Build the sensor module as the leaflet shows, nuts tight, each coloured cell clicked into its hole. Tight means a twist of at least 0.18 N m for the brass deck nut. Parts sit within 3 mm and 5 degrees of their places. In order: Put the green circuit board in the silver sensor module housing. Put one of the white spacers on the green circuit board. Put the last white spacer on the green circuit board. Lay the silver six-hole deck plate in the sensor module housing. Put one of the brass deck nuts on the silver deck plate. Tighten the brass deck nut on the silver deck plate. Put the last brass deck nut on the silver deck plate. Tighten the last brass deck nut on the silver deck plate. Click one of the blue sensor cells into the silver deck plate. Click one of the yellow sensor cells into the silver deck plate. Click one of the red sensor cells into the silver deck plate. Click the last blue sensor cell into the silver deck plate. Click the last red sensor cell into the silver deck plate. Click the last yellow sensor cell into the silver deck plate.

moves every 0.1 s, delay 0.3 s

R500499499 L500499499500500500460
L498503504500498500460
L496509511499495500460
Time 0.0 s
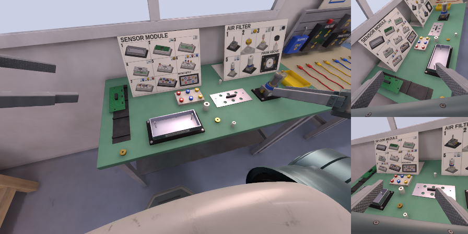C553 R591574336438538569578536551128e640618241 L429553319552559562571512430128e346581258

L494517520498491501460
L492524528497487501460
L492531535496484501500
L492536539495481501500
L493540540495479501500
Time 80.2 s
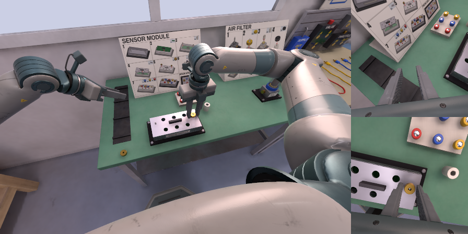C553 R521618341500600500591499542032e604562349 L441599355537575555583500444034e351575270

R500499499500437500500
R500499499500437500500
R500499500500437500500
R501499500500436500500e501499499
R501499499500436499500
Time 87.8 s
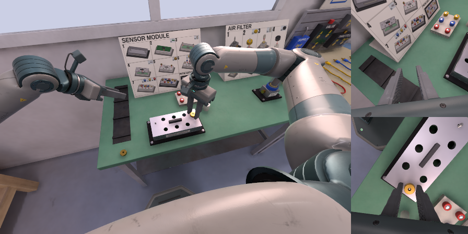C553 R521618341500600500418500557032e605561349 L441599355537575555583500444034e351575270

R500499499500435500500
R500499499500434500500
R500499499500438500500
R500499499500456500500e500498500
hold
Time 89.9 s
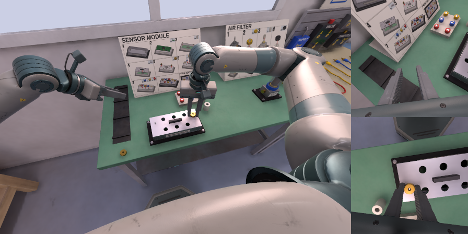C553 R521617341500600500401500513025e605561349 L441599355537575555583500444034e351575270

R500500499500565500500
R500500499500565500500
R500500499500565500500e501501500
R500499498500566500500
R500499498500566500500
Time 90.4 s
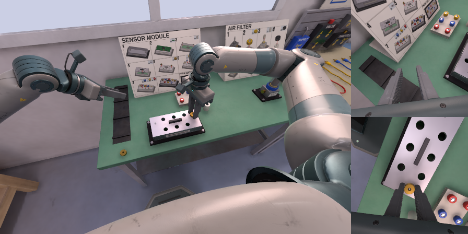C553 R521618341500600500465500593025e604562349 L441599355537575555583500444034e351575270

R500500498501565500500
R500500498501565500500e498499501
R500500499500565500500
R500499499500565500500
R500499499500565500500
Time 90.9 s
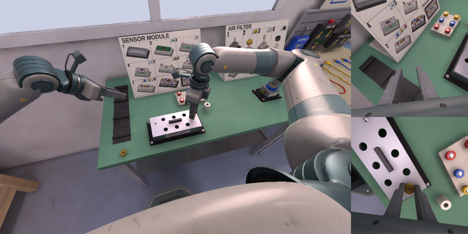C553 R521618341500600500550500587025e604562349 L441599355537575555583500444034e351575270

R499499499500566500500
R499499499500566500500
R499499499501566500500e498500501
R499499499501565500500
R499499499501565500500
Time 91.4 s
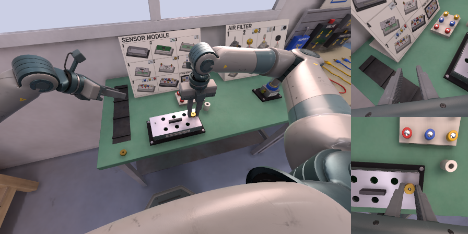C553 R521617341500600500600500507025e604562349 L441599355537575555583500444034e351575270

R500499499500562501500
R500499499500544501500
hold
hold
hold
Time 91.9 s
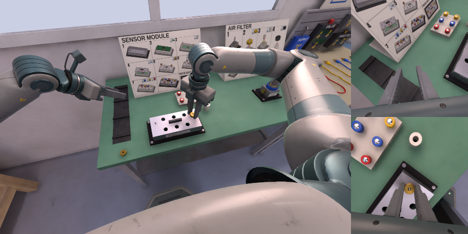C553 R521618341501600500562500421025e604563349 L441599355537575555583500444034e351575270

hold
R500499499500500500514
R500499499500500500507
hold
hold
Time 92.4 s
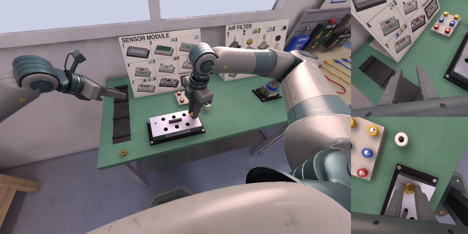C553 R521618341500600500545500411033e604563349 L441599355537575555583500444034e351575270

R500500499501497500500
R500500499501479500500
R500499499500459500500e501498500
R500499499500444500500
R501499499500438500500
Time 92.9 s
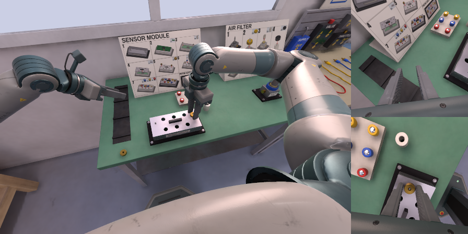C553 R521618341500600501551500414032e604563349 L441599355537575555583500444034e351575270

R501500498500437500500
R501499499500436500500e500498500
R500499499500436500500
R500499499500436500500
R501499499500437500500
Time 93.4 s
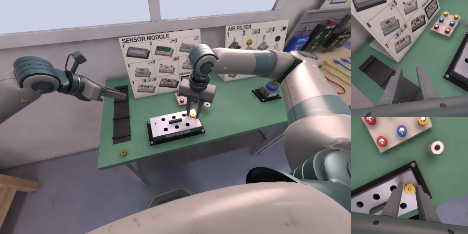C553 R521618341500600500597500476032e604563349 L441599355537575555583500444034e351575270

R501499499500437500500
R501499499500437500500e500498500
R500499499500436500500
R500499500500436500500
R500499500500437500500
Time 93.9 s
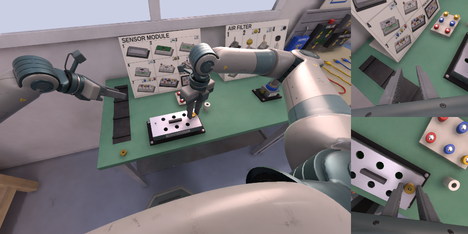C553 R521618341500600500569500572032e604562349 L441599355537575555583500444034e351575270

R501499499500437500500e499498500
R501500499500437500500
R500499499500436500500
R500499499500436500500
R500499500500436500500
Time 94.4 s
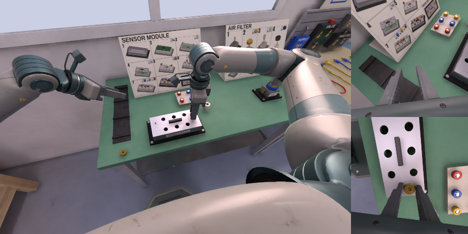C553 R521617341500600500490500600032e605562349 L441599355537575555583500444034e351575270

R500500500500437500500e500498500
R500500499500437500500
R500499499500437500500
R500499499500436500500
R500499499500440500500
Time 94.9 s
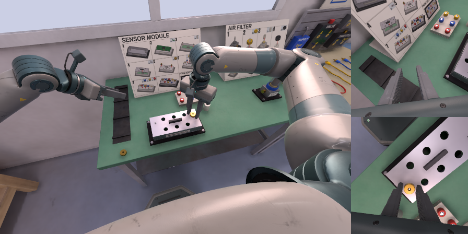C553 R521618341500600500409500541032e605561349 L441599355537575555583500444034e351575270

R500499499501458500500
R500499499501478500500
hold
R500499499500498500468
hold
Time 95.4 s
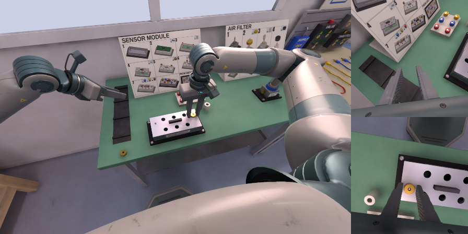C553 R521618341500600500405500470032e605562349 L441599355537575555583500444034e351575270

hold
hold
R500499499500504500500
R500499499500522500500e498497501
R500499499500542500500
R500499499500556500500
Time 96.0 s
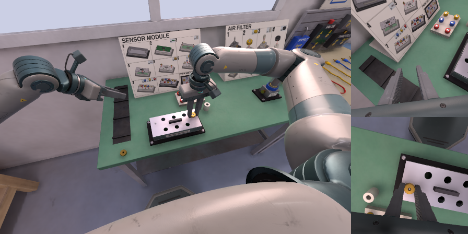C553 R521618341500600500406500467024e605562349 L441599355537575555583500444034e351575270

R500499499500562500500
R500499499500563500500
R500499499500564500500
R500499499500563500500e500500500
R500499499500564500500
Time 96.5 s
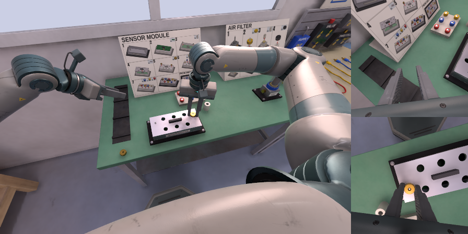C553 R521617341500600500406500533024e604561349 L441598355537575555583500444034e351575270

R500499499501564500500
R500499499501564500500
R500499498501563500500
R500499498501563501500e501500500
R500499498501563501500
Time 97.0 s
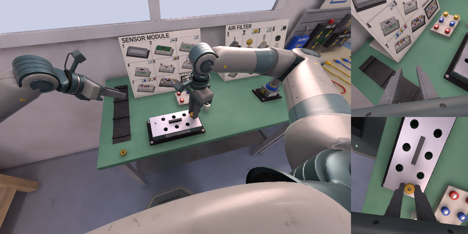C553 R521618341500600500464500593024e604561349 L441599355537575555583500444034e351575270

R500499499500564501500
R500499499500564500500
R500499499500564500500
R500499499500564500500e499500500
R499499499500564500500
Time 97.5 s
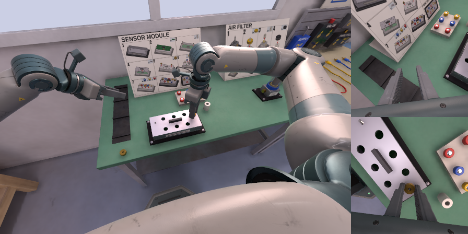C553 R521617341500600500555500584024e605561349 L441598355537575555583500444034e351575270

R499499499500563500500
R499499499501563500500
R499499499501563500500e500500501
R499499499501564500500
R500499499500564501500
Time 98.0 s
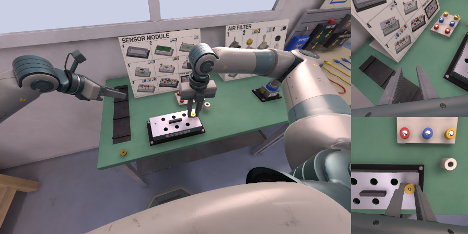C553 R521618341500600500600500503024e604563349 L441599355537575555583500444034e351575270

R500499499500560501500
R500499499500542501500
R500499499500522500500
hold
hold
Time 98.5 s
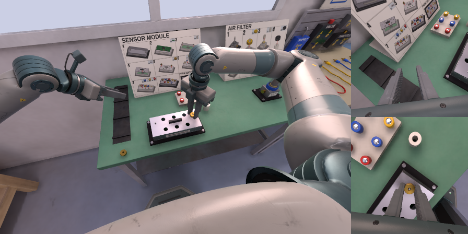C553 R521618341500600500555500416024e604563349 L441599355537575555583500444034e351575270

hold
R500499499500500500515
R500499499500500500508
hold
hold
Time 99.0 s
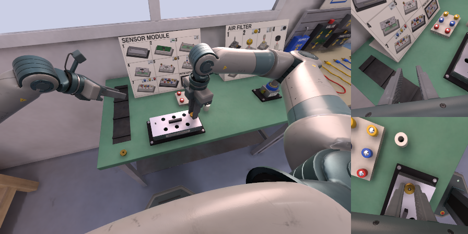C553 R521618341500600500545500411024e604563349 L441599355537575555583500444034e351575270

R500500499500497500500
R500500499500478500500
R500499499500456500500e501499500
R500499499500440500500
R501499499500435500500
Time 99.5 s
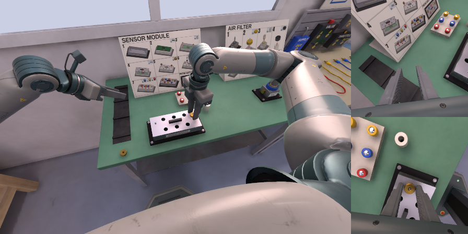C553 R521618341500600500545500411032e604563349 L441599355537575555583500444034e351575270

R501500498500433500500e501499500
R501499499500433500500
R501499499500433500500
R501499499500433500500
R501499499500433500500e501499500
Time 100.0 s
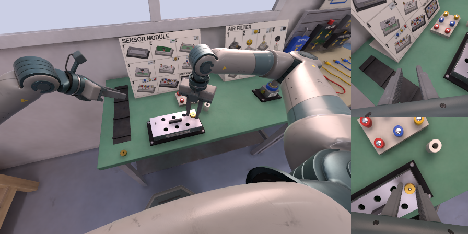C553 R521618341500600500596500471032e604563349 L441599355537575555583500444034e351575270

R500499499500433500500
R500499499500433500500
R500499499500433500500e501499500
R501499500500433500500
R501499500500433500500
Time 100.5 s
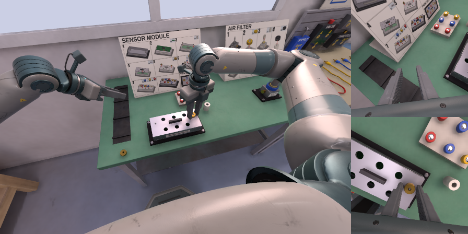C553 R521618341500600500576500565032e604562349 L441599355537575555583500444034e351575270

R500499499500433500500
R500499499500433500500e500498501
R500499499500432500500
R500499500500433500500
R500499500500433500500
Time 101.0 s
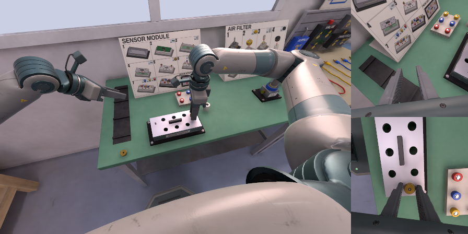C553 R521618341500600500475500597032e604562349 L441599355537575555583500444034e351575270

R500499500500433500500e499498500
R500500499500433500500
R500499499500433500500
R500500499500433500500
R500499499500433499500
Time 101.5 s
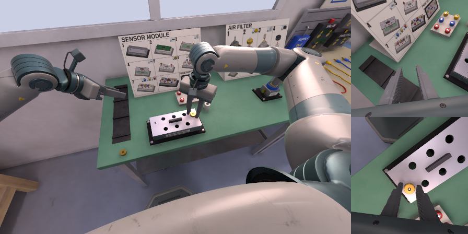C553 R521617341500600500405500531032e605560349 L441598355537575555583500444034e351575270

R500499499500433499500e499499501
R499499499500436500500
R500499499500455500500
R500500498500476500500
hold
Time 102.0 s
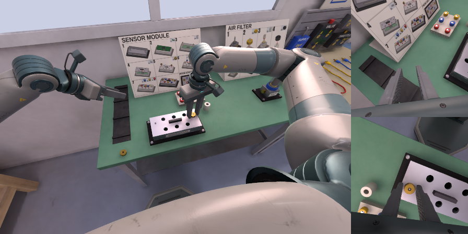C553 R521618341500600500417500444032e604561349 L441599355537575555583500444034e351575270

R500499499501499500468
hold
hold
R500499499500500500500
R500499499500501500500
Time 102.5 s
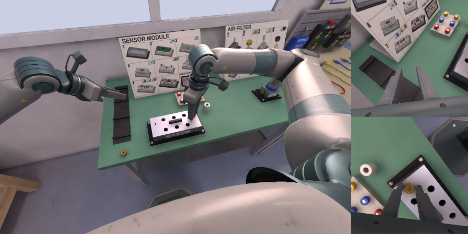C553 R521619341500600500446500416027e604562349 L441600355537575555583500444034e351575270

R500499499500507500500
R500499499500516500500
R500499499500534500500e499499501
R500499499500551500500
R501499499500563500500
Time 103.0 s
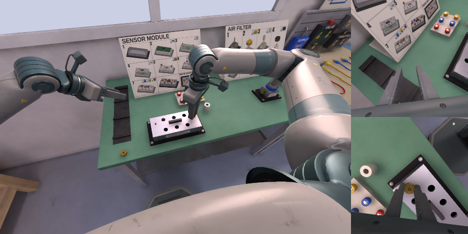C553 R521619341500600500439500420024e604562349 L441600355537575555583500444034e351575270

R501499499500567501500
R500499499500568501500e502500499
R500499498500568501500
R500499498500569500500
R500499498500569500500
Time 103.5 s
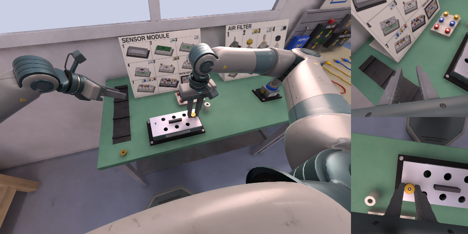C553 R521618341500600500401500485024e604561349 L441599355537575555583499444034e351575270

R500499498500569500500
R500499498500568501500e499499500
R500499498500569501500
R500499498501569501500
R500499499500569500500
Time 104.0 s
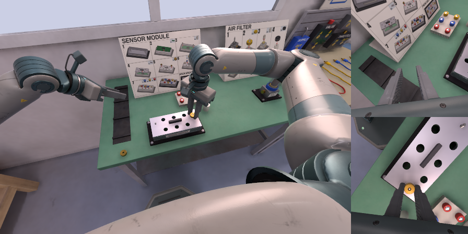C553 R521618341500600500445500583024e604562349 L441599355537575555583500444034e351575270

R500499499500566500500
R500499499500547500500
hold
hold
hold
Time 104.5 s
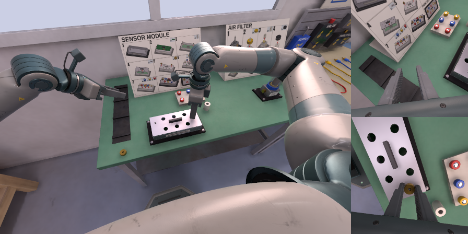C553 R521617341500600500536500593026e604561349 L441598355537575555583500444034e351575270

hold
R501499498500501500515
R501499498500501500507
hold
hold
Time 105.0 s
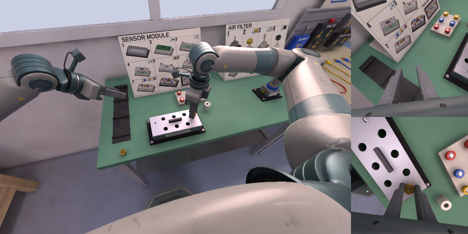C553 R521617341500600500542500591040e604561349 L441598355537575555583500444034e351575270

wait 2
R500490499 L493499497500497500500
R498480498500499500500 L484500494499494500500
R489472493500494500500 L473500491499490501500
R476472486500488500513 L465500489499487501500
R461479478500482500500e453487520 L456501487499483501500
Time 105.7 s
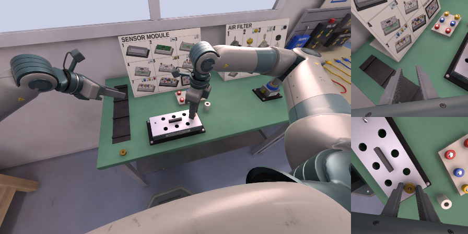C553 R521616341500600500543500590032e604561349 L439598355536575555584500446034e351575270

R450487473500479500500e440481522 L449502485499481500500e485491466
R445495470500477500500e434478520 L446502484498479500500
R443498468500476500500e428484516 L444500483498479501500
R443501467500476500500e427493513 L446501483498479501500
R443502468500476500500 L448501484498480501500
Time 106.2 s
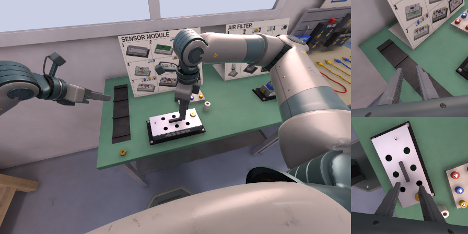C553 R505607332500600500519500598045e585552357 L420599350521577561595499469034e344572256

R443502468500476501500 L454501485498482500500
R443502468500476501500 L460500487499484500500
R443501468500476501500 L469500489499488501500
R443502468500476501500 L478499492499491501500
R444504469500476501500 L487499495
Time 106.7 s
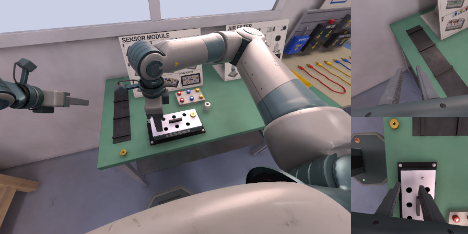C553 R480608319501600501483499598045e552551360 L398600343503578562600499497034e340569242

R446508470499477501500
R453513473500479501500 L500499499500499500500
R462517478500482501500
R475520485500486501500
R486519492500489501500
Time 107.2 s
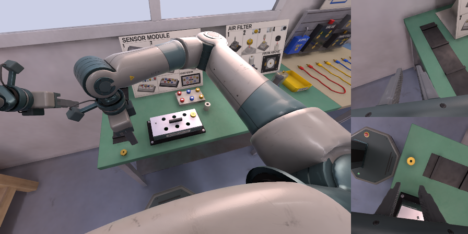C553 R458610307501600500452500588045e529552356 L392600341497579561600499505034e339568239

R495513496
R499506498
hold
hold
R501499499500500500500
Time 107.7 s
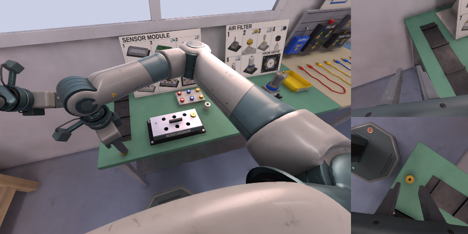C553 R449618302500600500437500578045e517557352 L392600341497579561600499506034e339568239

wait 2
R502499500 L502499500
L503499500
hold
R502499500
L502498499
hold
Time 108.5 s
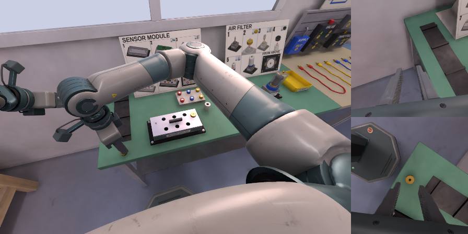C553 R449618302500600500437500578045e517557352 L392601341497579561600499506034e339568240

hold
R499506498
R498513496
R497519495
R497520496
R498518496
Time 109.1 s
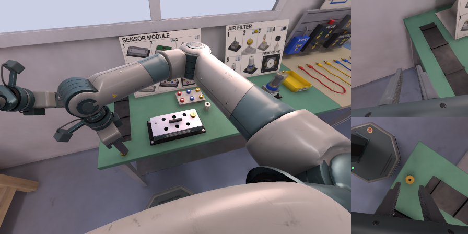C553 R449620302500600500437500578045e516559352 L393600341497579561600499506034e339568240

R499516497
R500515498
R500513499
R500509499
R501504499
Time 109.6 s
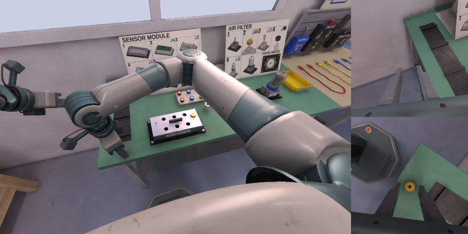C553 R447628300500600500437500578045e515564351 L393600341497579561600499506034e339568240

hold
R501499499500500500460
R501499499500500500460
R501499500500500500470
hold
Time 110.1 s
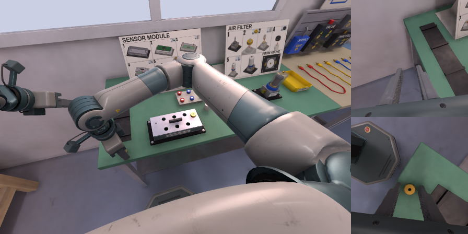C553 R447631300500600500437500578030e515565350 L393600341497579561600499506034e339568240

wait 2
R502490500500499501500
R504481501500498501500
R511473508500495500500
R520470516500491500500
R530470527500488500500
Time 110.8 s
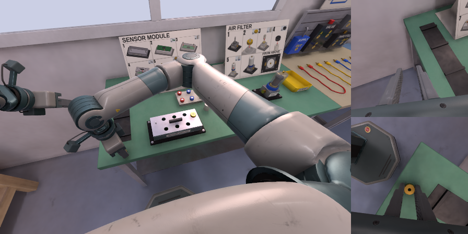C553 R447629301500600500437500577025e516564351 L393600341497579561600499506034e339568240

R538472534500485500500
R543474539500484499500
R545477541500483499500
R545479541500484499500
R544481539500484499500
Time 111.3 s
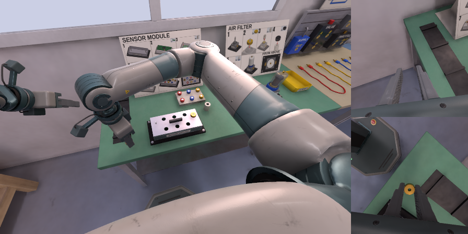C553 R456618309499600500427499568025e527557356 L393600341497579561600499505034e339568240

R540486535500486500500
R534494530500488500500
R524503521500491500500
R514510512500494499500
R507510505
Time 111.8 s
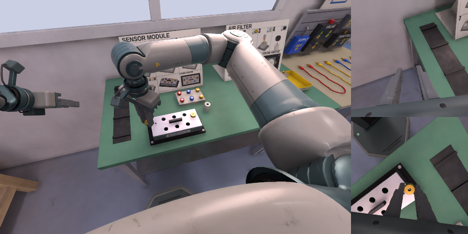C553 R476609327499600500412500547025e555552360 L392600341497579561600499505034e339568239

hold
R502501500501500500500
R501499499
hold
R500499498
